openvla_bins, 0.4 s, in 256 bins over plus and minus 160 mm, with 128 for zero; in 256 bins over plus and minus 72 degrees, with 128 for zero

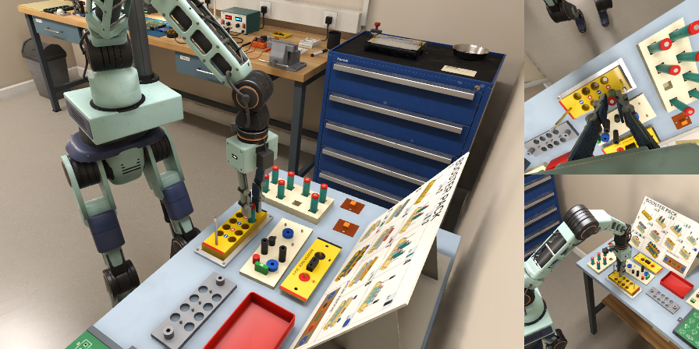R -25 73 904, -3 83 56, 74 -36 57, 19. Base. Camera 1488, 3 -83 -56

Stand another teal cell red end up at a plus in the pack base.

128 125 126 128 128 128 58 128 128 128
